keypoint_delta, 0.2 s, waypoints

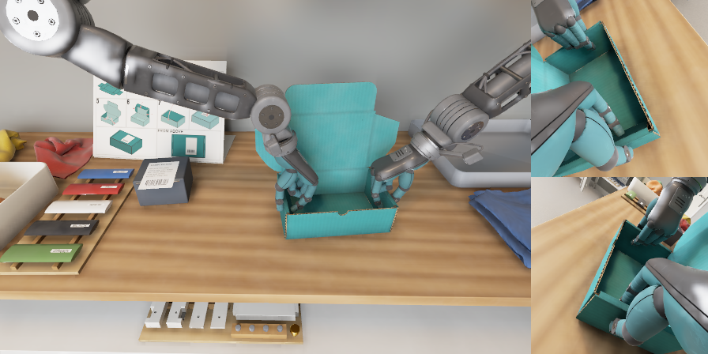R 259 426 527, -1 100 -1, -100 -1 3, 0, tips 14 36 123, 17 54 123, 7 46 60, -10 43 56. L 42 416 509, -31 95 -7, -93 -32 -19, 7, tips 16 -31 124, 16 -62 124, 7 -44 68, -10 -41 60. Base. Camera 471, -1 55 83, 100 1 0

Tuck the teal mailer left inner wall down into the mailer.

R503511500499500501499500501t505532485i505474486m500500504r500499501 L492502499508504504495499501t501479492i504521492m500499498r500500499 B500500500
